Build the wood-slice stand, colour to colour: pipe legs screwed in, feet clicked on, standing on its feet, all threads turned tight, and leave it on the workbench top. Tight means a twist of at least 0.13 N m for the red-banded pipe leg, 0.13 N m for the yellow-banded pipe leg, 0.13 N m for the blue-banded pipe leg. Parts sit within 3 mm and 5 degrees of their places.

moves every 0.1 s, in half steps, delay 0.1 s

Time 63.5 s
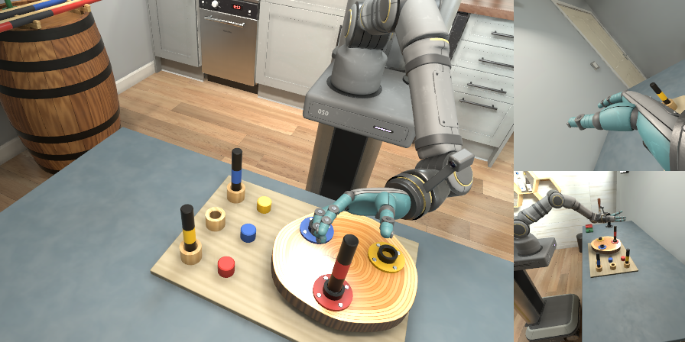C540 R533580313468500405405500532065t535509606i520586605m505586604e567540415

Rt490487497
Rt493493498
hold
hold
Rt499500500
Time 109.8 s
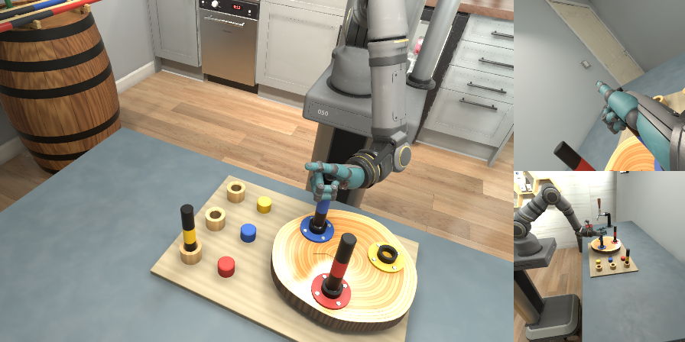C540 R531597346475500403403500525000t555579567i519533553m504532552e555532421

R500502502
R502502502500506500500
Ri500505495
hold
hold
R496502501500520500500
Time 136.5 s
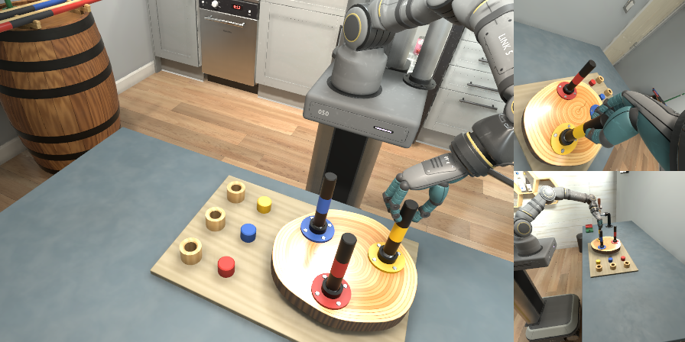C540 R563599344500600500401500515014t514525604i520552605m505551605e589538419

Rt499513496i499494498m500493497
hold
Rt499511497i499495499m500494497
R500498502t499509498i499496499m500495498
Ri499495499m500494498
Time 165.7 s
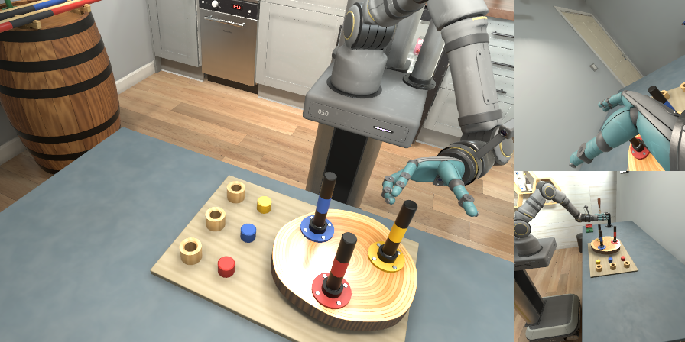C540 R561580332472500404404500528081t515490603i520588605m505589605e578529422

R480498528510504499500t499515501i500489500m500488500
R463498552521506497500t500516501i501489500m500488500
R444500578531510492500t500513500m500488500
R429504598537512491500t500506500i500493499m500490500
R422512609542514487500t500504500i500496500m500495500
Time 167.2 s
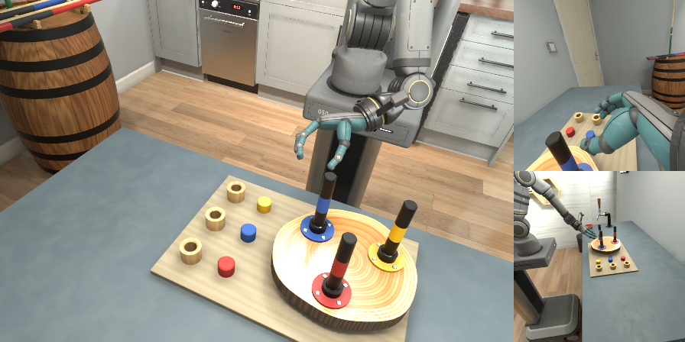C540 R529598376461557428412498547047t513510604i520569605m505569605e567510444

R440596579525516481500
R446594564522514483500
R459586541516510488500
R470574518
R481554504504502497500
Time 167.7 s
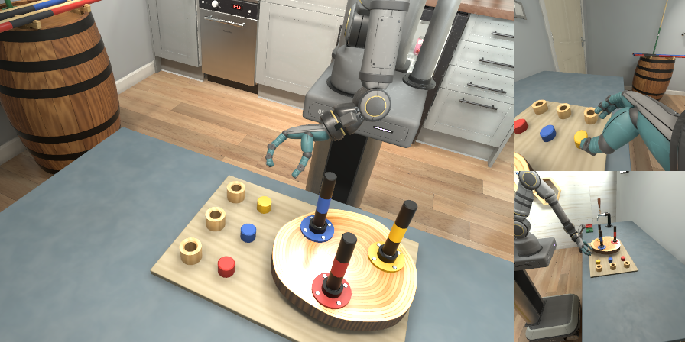C540 R518618391462573443416500555047t513510604i520569605m505569605e562515438

hold
R494514497
hold
hold
hold
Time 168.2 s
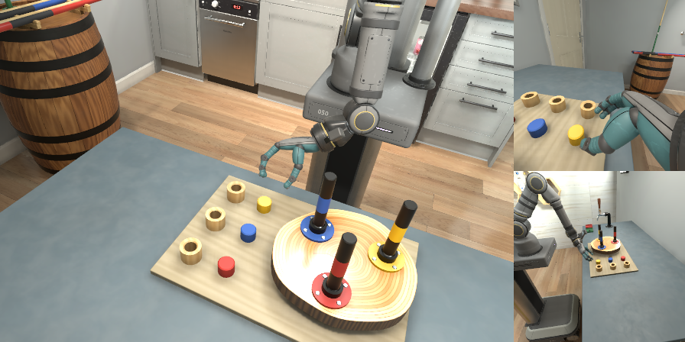C540 R515625392463574444417500556047t513510604i520569605m505569605e559519432

R500498500
hold
R497506494t500502500i500499500m500499500
R490520483t500507500i500497500m500497500
R481534473t500502500i500499500m500499500
R476544467t500507499i500496499m500496499
R476544467t500503500i500496500m500496500
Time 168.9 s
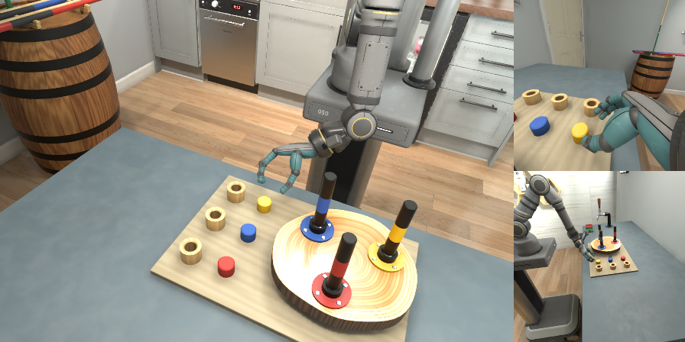C540 R514628389463574444417500556041t513514605i520567605m505568605e558521430

R478540469t500504500i500491500m500490500
R483530478t500503500i500496500m500493500
R490518487t500503500i500495500m500495500
Rt500503500i500496500m500497500
Rt500499500i500501500m501500500
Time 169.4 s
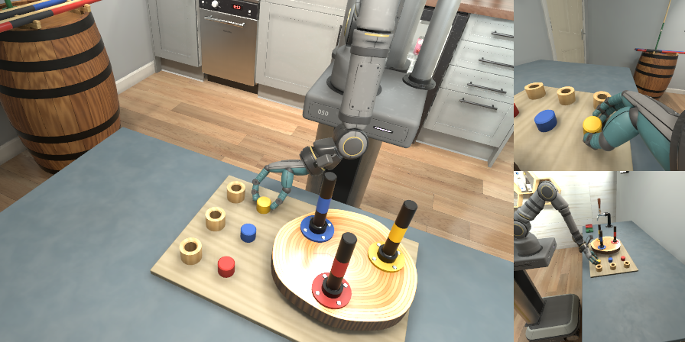C540 R511635384463574444417500556028t513518604i520560605m505559605e556528424

Rt500505499i500499499m500498499
Rt500510498i499496499m500496499
Rt500511498m500495499
Rt500507499i499496500m500497499
Rt500508498i500495499m500495498
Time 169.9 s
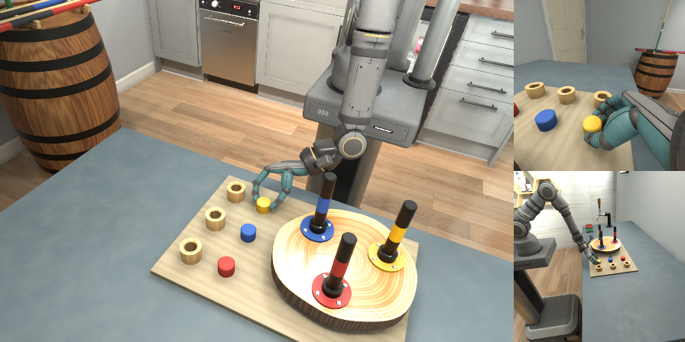C540 R511635384463574444417500556026t513520604i520559605m506558605e556529424

hold
Rm500495499
hold
R498496500
R498478500
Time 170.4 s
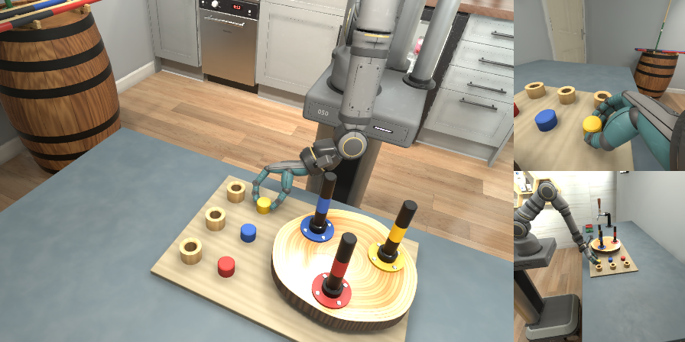C540 R511635384463574444417500556025t512520604i520558605m506557605e556529424

R500454500
R505424495500498500500
R514402488500496500500t502509498
R526388471500490500500
R539382459502484500500
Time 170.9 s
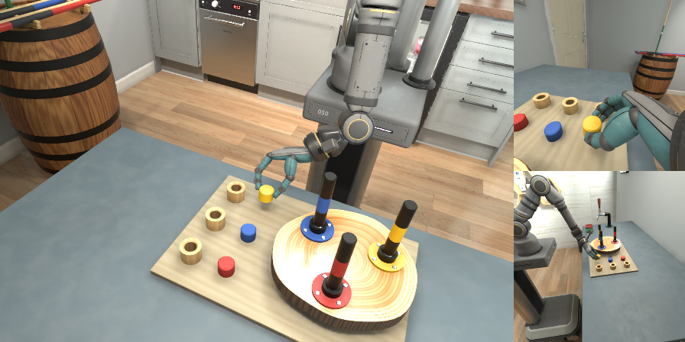C540 R512623383463574444416500555025t513520604i520558605m506557605e558522430

R551380446502480500500
R555380442502478500500
R558380439500476502500
R560382439500476502500
R566388438500474502500
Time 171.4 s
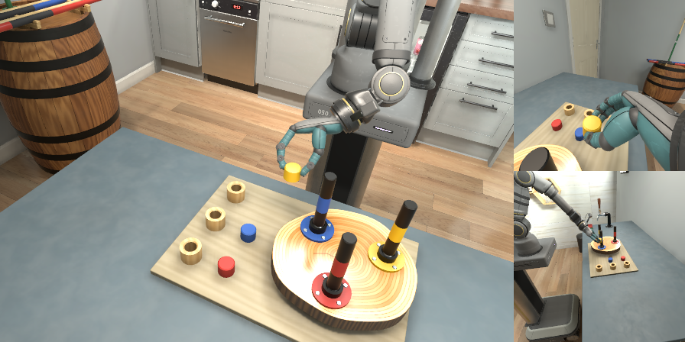C540 R522599372471575440409499543025t513520604i520559605m506557605e564511444

R574396439502472500500
R588410438500468500500
R600424440500464498500
R614444444498460498500
R620460444498458498500
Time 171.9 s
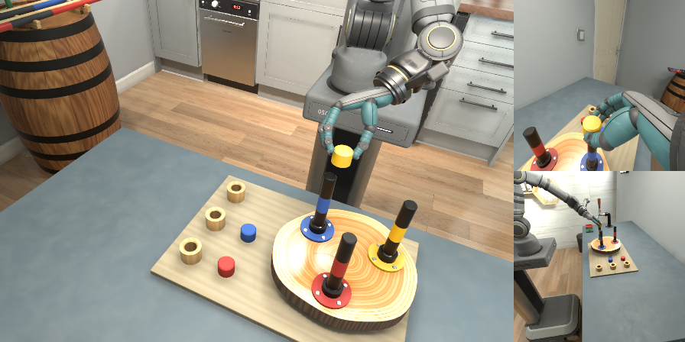C540 R540580360484575436403499523025t513520604i520559605m506557605e568507452

R617476450498458498500
R607490453498462498500
R577512461498474498500
R548528470500484500500
R520530482
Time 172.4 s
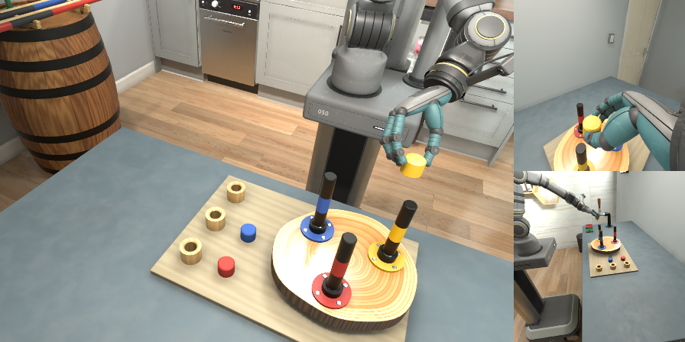C540 R561577351501574433400500498025t513520604i520559605m506557605e570507452

hold
R498506498
hold
hold
hold
R497516494
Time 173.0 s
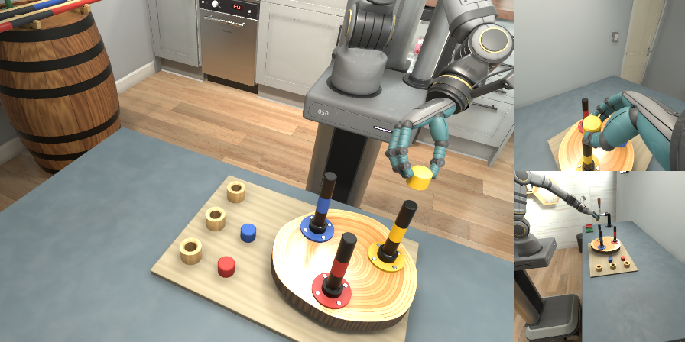C540 R563581349502574433400500496025t513520604i520559605m506557605e571508449

R498530488
R496544483
R498544486
R497542492
R499538496
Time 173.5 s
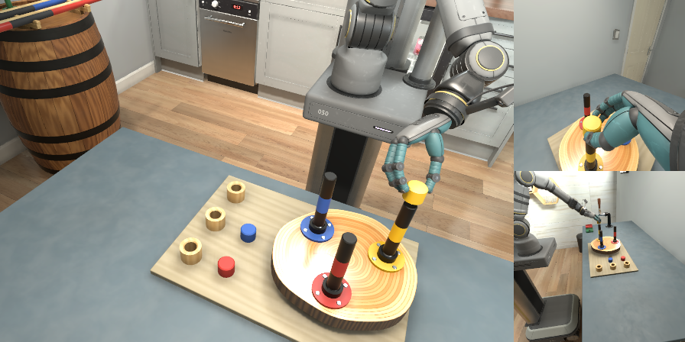C540 R563587347502575433400500496025t513520604i520559605m506557605e570510444

R498534500
R500530500t500506499i499496500m500496499
R498522500t500502500i500499500m500499500
R498512500500500498500t500499500i500501500m500501500
Rt500499500m500501500
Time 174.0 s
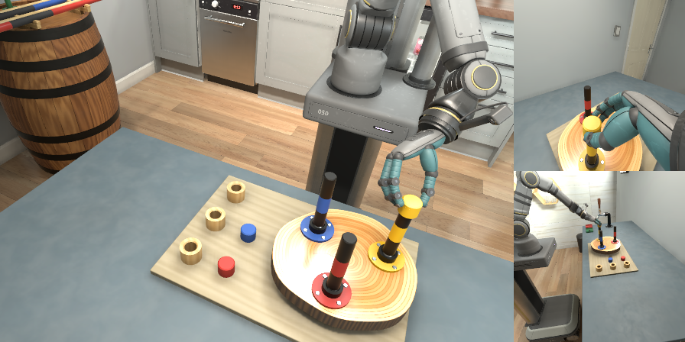C540 R563593346502575433400500496026t513519604i520559605m506557605e570512440

Rt500498500i500502500m500502500
Rt500498500i500503500m500503500
R498498500t500495500i500506500m500507500
R498490500506500501500t500495500m500508500
R498482500512500503500
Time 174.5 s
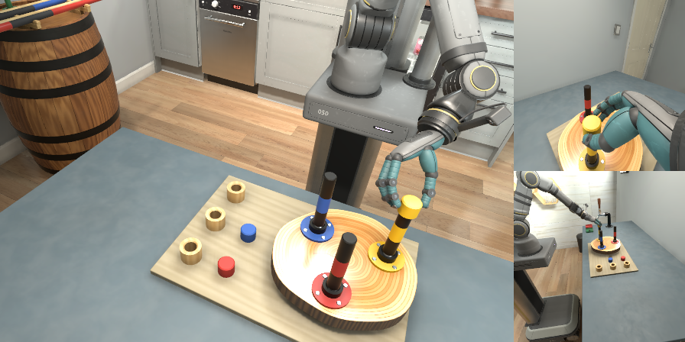C540 R563594346503575433400500496035t513515604i520564605m506563605e570512440

R496472498524502505500i500502500
R495466495532502506500
R489466493540502505500
R483472492544502505500t499499500
R479478491546502506500
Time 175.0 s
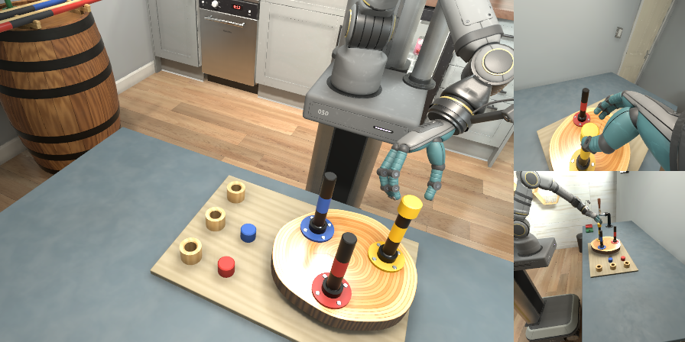C540 R562588346499585448400497497042t513513604i520567605m506567605e569513440

R477486491546500506500
R477488491542500505500
R477492493538500505500
R483494494530502504500
R486496496522502503500
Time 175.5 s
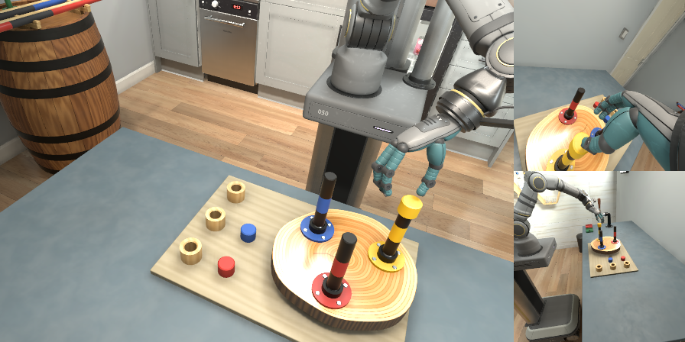C540 R558586345495597475400494497042t512512604i520567605m506567605e567517433

R492496497514500502500
R494498499
hold
hold
hold
R498512500
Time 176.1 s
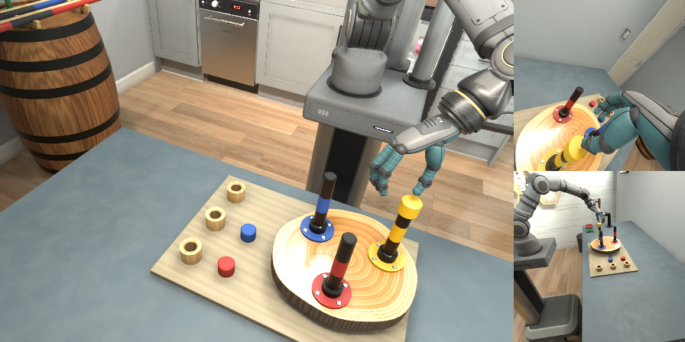C540 R556586345494598483400493496042t512512604i520567605m506567605e567520430

R498524500
R498532500
R498532500
R496530500
R496536500
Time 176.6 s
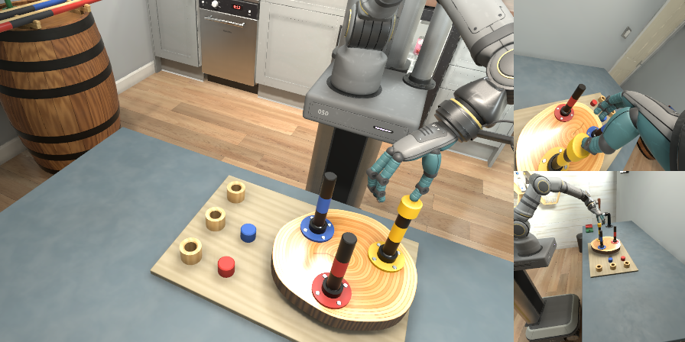C540 R556589345494598482400494496042t512512604i520567605m506567605e567521429

R496536498t501500501
hold
hold
hold
R495540495
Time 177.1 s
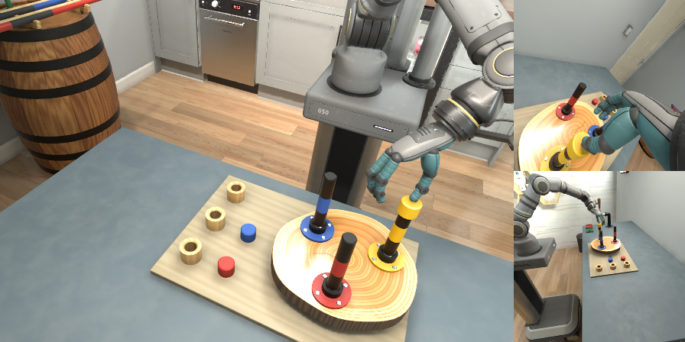C540 R557589345496598481400496496042t513513604i520567605m506567605e566521429

R495546495t500499502
R499502496500500500500t500498502
R499502496
R497504494
R499504496500500504500t501498501
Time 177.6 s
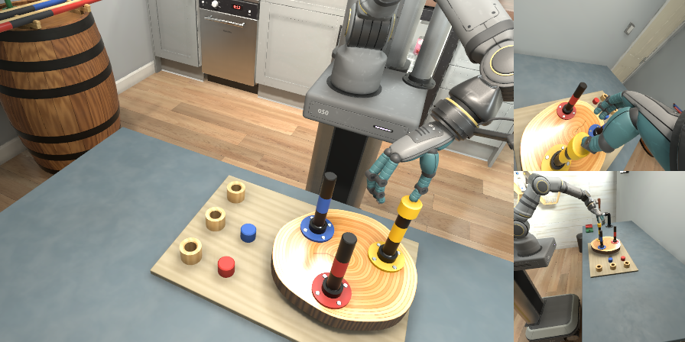C540 R556589345499598482400498496042t512512605i520567605m506567605e566521429

hold
Rt503497500i500501500
R500500500501500506500m499501500
R502494502501502510500t504496500
R512488503501502508500
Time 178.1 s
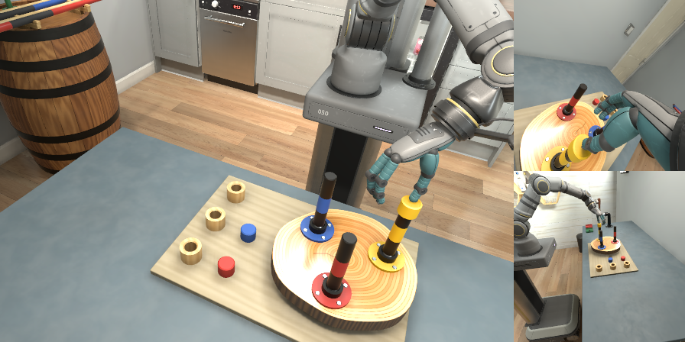C540 R556589344497598482400497496043t511512605i520567605m506567605e566521429

R524484503498502500500t503497499
R534488504497500494500t500501499
R536496502493500489500t498502499
R530510502495500491500
R518524500497500494500i500499500m500499500
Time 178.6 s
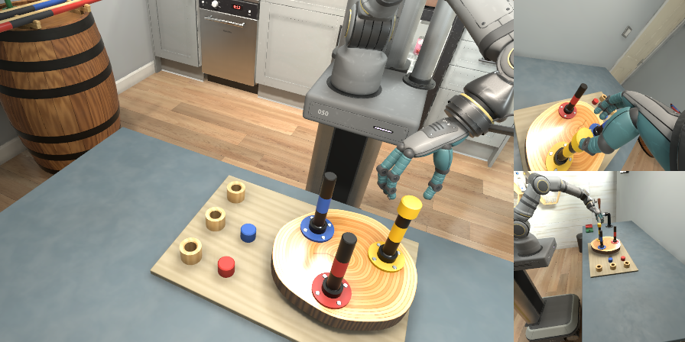C540 R561587345497598481400496497046t514510605i520567605m505568605e568520430

R506536501t500506500i500493500m500493500
R500542502t500512500i500489500m500488500
R498534502t500504500i499499500m500499500
Rt500499500i499499500m500499500
R498510500t500502500i500496500m500496500
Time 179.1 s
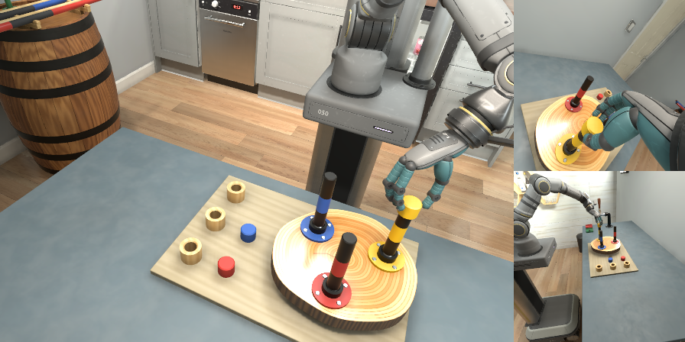C540 R563593345499598479400499497029t513518604i520560605m505560606e568521429

Ri500495500m500494500
Rt500505500i500496500
Rt500501500i500499500m500499499
R500496500t500504499i500497499m500497498
R500492500t500508498i499495499m500495498
R500490500t501509498
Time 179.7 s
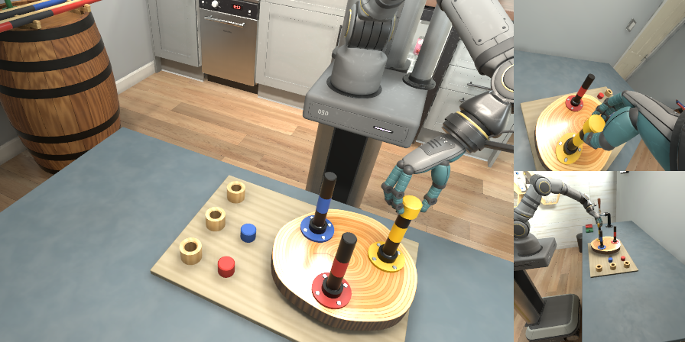C540 R563594345500598479400499497026t513519604i520557605m505558605e568522428

Rt501510498i499495499m500494498
Rt501509498
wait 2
Rt501506499i500497499m500496499
Rt500501500i500499500m500499500
Rt500499500i500501500m500501500
R498494502t500499500i500502500m500501500
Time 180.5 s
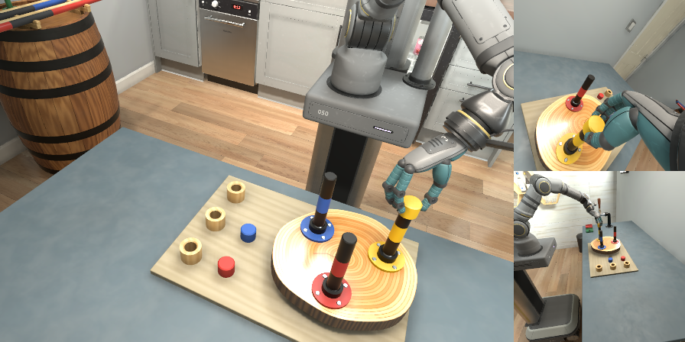C540 R563594345500598479400499497026t512520604i520557606m505559606e568521428

R498486502t500498500i500502500m500502500
R498476502t500497500i500503500m500502500
R498454502t500493500i500508500m500506499
R496440503t500498500i500503500m500501499
R480444512494502501500t500494500i500506500m500506500
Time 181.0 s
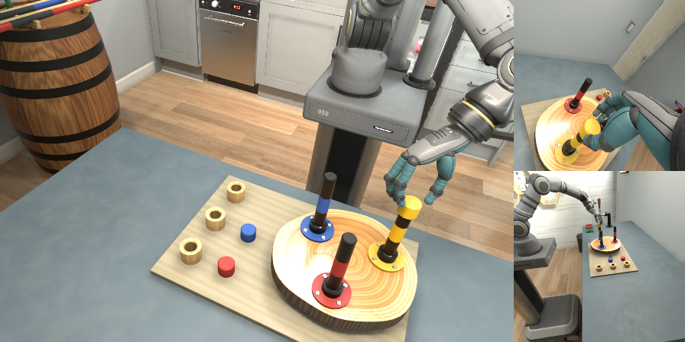C540 R563589345500598479400499497036t512515604i520563606m505564605e568520429

R459458525488504501500i500505500m501505500
R428470544478506501500
R402476558469508502500
R383486570461512503500m500501500
R374502575459512503500
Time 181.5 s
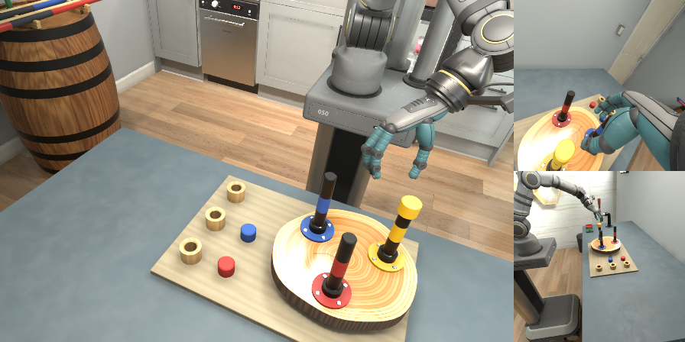C540 R552581351498594467400498500046t512510604i520569606m506569605e566513439

R374524577459512503500
R376546575461512503500
R384570570463512504500
R395590564468510502500
R406606557470510500500
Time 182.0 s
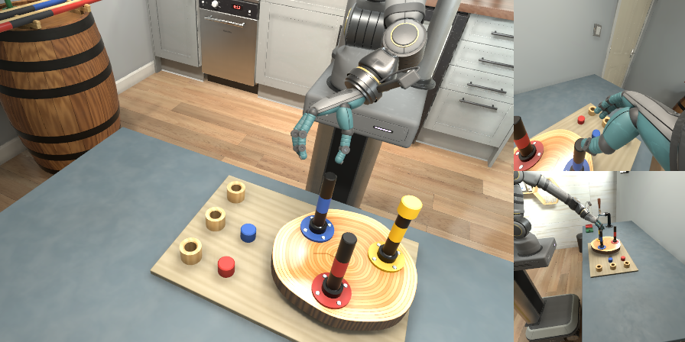C540 R527588364492582443400496509046t512510604i520569606m505569605e565506454

R415616552472508501500
R419622548474508501500
R424622545474506501500
R433618534476506501500
R445608523480504502500
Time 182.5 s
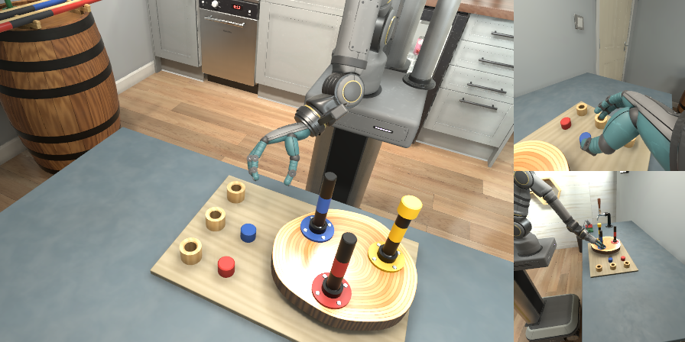C540 R510611374487570430401498516046t512510604i520569606m505569605e556512444

R461590505486502500500
R474570495
R487544490496500500500
R495522493
hold
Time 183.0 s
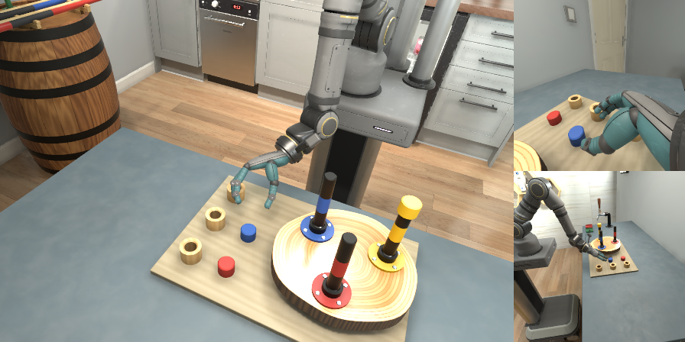C540 R504626374486564425401499517046t512510604i520569606m505569605e544525433

hold
hold
hold
R498512486t501501500i500498500m500498500
R495524471t501505500
R493536459t500501500
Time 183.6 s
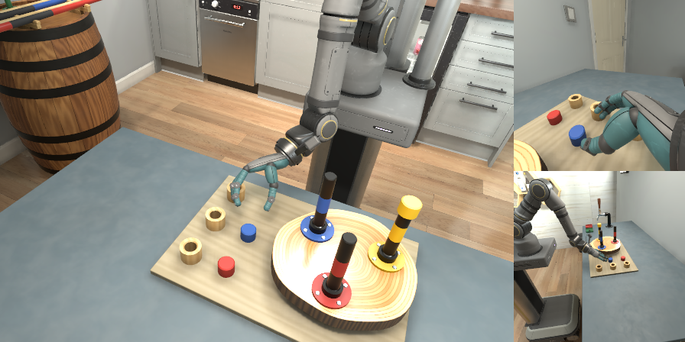C540 R503627373486564425401499517045t512510604i520568606m505568605e544526432

R493540455t500504500i500498500m500498500
R493536457t500502500i500497500m500498500
R494530463t500507500i500492500m500492500
R495520475t500504500i500494500m500495500
Rt500504500i500494500m500495500
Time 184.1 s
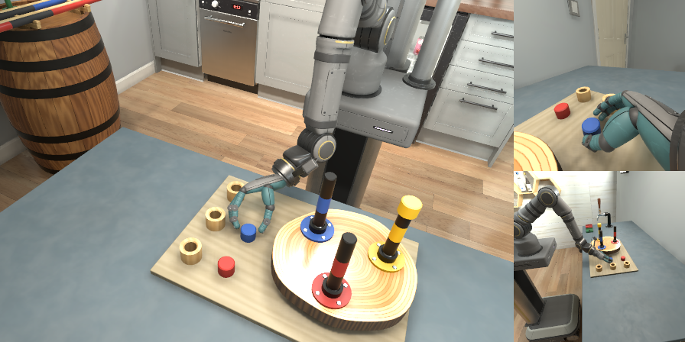C540 R502634365486564425401499517034t513516605i520562606m505563605e542533426

Rt500504500i500495500m500495500
hold
Rt500500499m500499500
Rt500506499i499496499m500498499
Rt501511497i499494498m500496498
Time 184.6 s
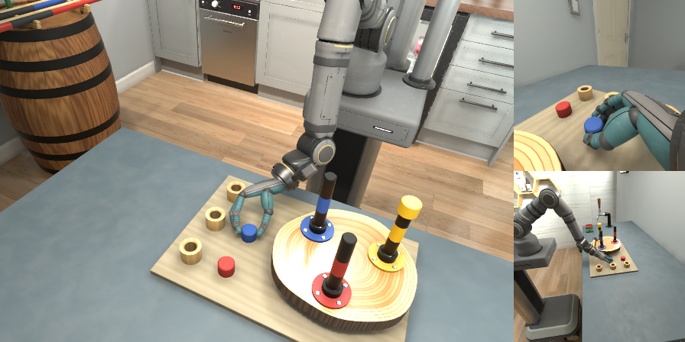C540 R502635364486564425401499517028t513518604i520557606m505559606e542535425

Rt501514497i499493498m500495498
hold
Rt501514497i499493498m500494498
hold
hold
R498480500
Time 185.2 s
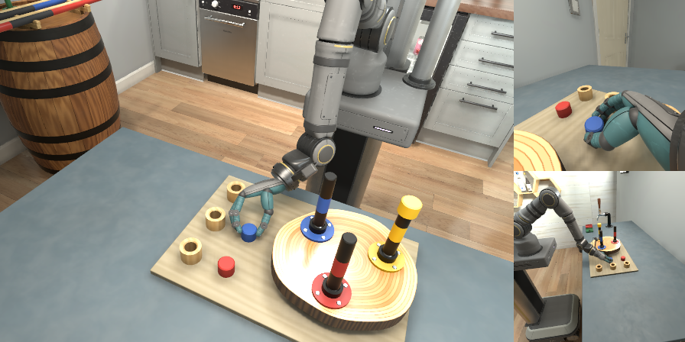C540 R502635364486564425401499517025t513520604i520557605m506558605e542535425

R500458500
R504428500
R510408499
R525392497502496502500
R539382495503494504500
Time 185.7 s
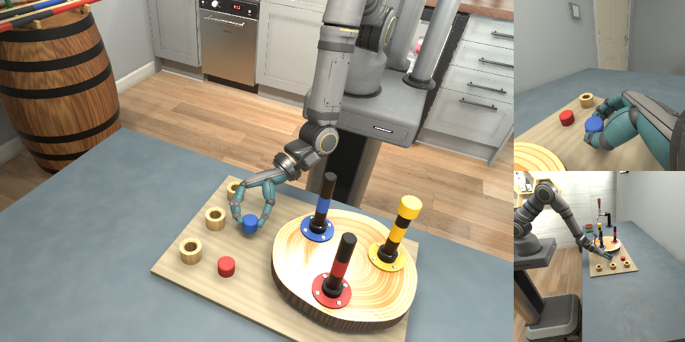C540 R503626364486564424401499517025t513520604i520557605m506558605e545528429

R553378494505490507500
R561378495505490507500
R567382498503488504500
R572384501502486500500
R578390506500484498500
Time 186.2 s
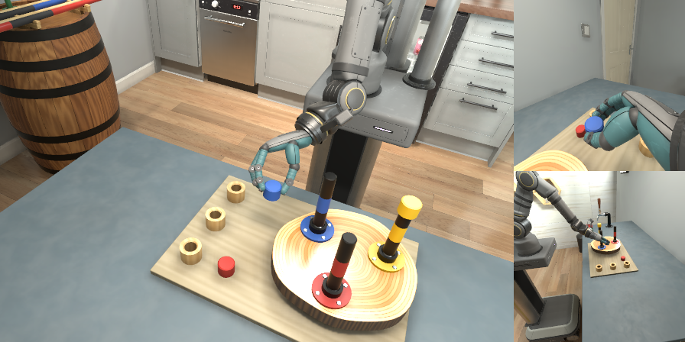C540 R513603363488566426401495511025t513520604i520557605m506558605e557513442

R583394510499482496500
R583404512497482496500
R577416512495482495500
R560454501497486496500
R537492493
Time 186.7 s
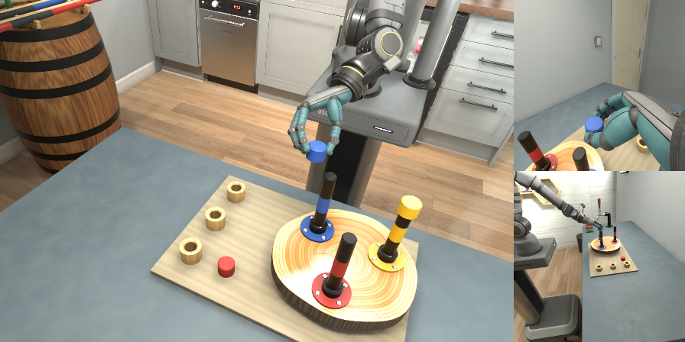C540 R529582365498565424400497500025t513520604i520557605m506558605e567504461

R517514490
hold
hold
hold
hold
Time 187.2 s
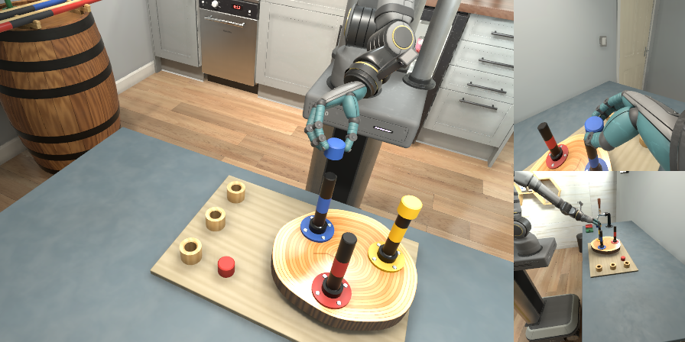C540 R534582364502564423400498496025t513520604i520557605m506558605e568504463

R497514490
R497528479
R495540473
R497542475
R498540484
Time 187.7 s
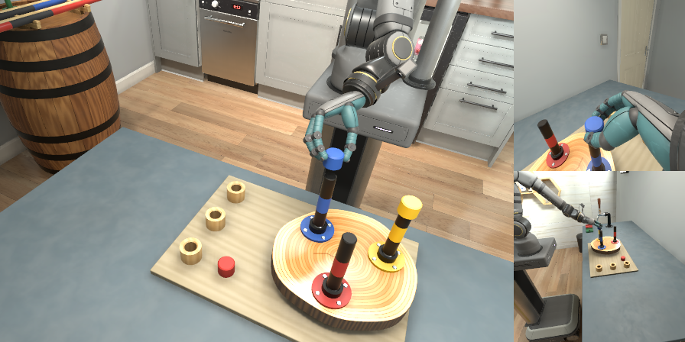C540 R534586361502564424400498496025t513520604i520557605m506558605e567505458

R499536492
R498534498
R498530500t501510498i500495499m499496499
R498522500t500503500i500498500m500498500
R498512500t500499500i500501500m500501500
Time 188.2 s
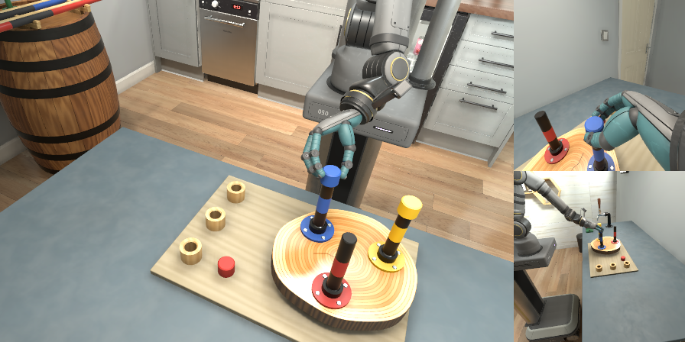C540 R534593360502564423400498496025t513520604i520557605m505558605e564507451

Rt500499500i500501500m500501500
Rt500498500i500502500m500502500
Rt500498500i500502500m500503500
R498498500t500494500i500507500m500506500
R498492500506500499500i500508500m500506500
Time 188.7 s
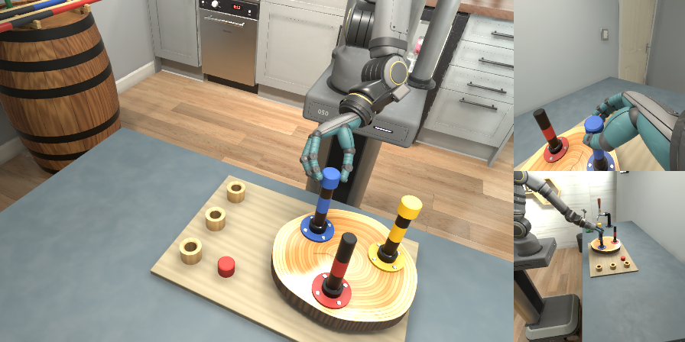C540 R534594360502564423400498496031t513517604i520560606m506561605e564508450

R498486500512500499500m500505500
R496476498522500501500
R494470497530500502500
R493468495538500501500
R491470495542500499500
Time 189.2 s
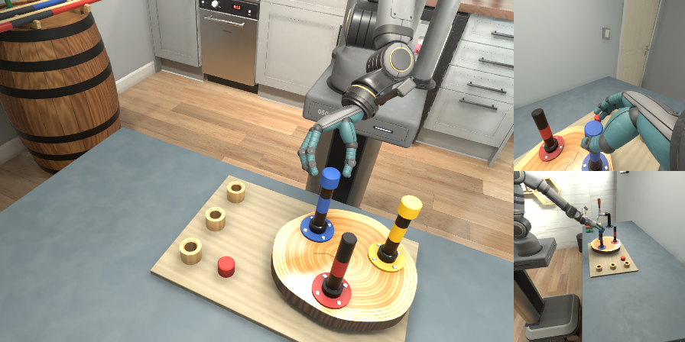C540 R533591360501573432400498497042t513512604i520567606m506567605e565507453

R487476492544500499500
R483482494544500499500
R481488494546500500500
R478492495546500500500
R480494496542500499500
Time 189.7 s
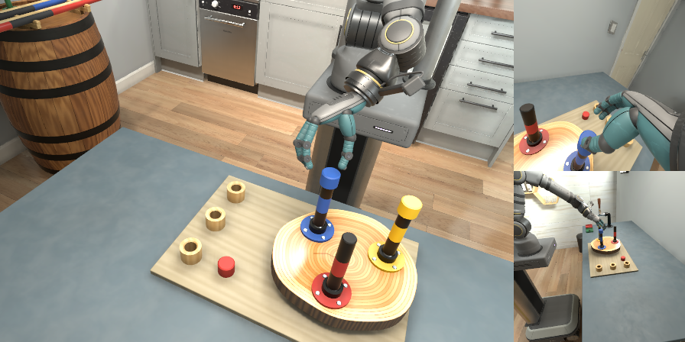C540 R531587360500588453400499497042t513512604i520567606m506567605e564507452

R482496496538498499500
R486496496530498500500
R488498497522500499500
R492498499512500499500
hold
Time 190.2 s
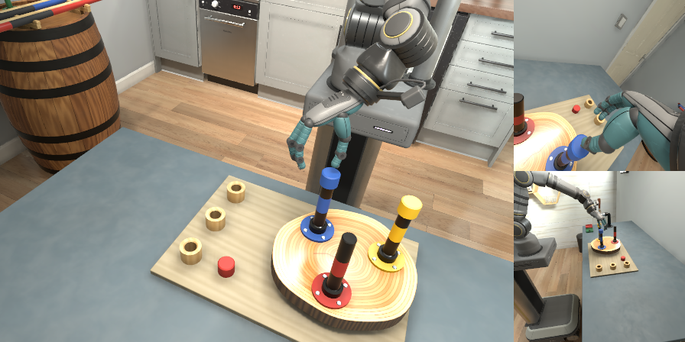C540 R528586359501597478400500496042t513512604i520567606m506567605e561510446

hold
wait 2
R498510500
R498522500
R498530500
R498532500
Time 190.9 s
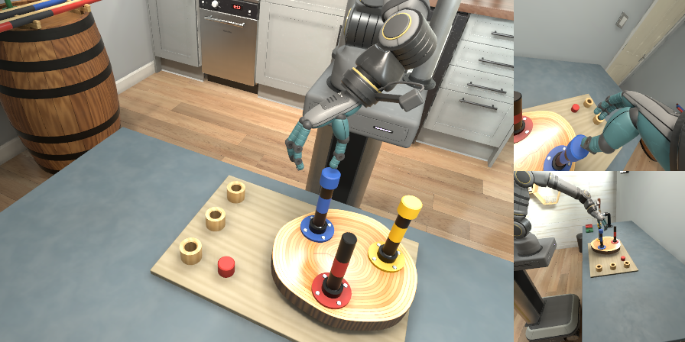C540 R527588359501598479400500496042t513512604i520567606m506567605e561511444

R498530500
R498534498
R498534498
hold
hold
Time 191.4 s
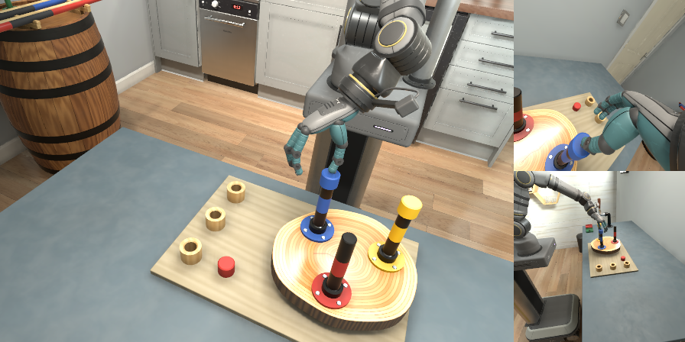C540 R527590360502598478400501496043t513512604i520567606m506567605e560511443

hold
R500538496t498501501
R501544494
Rt498501502
hold
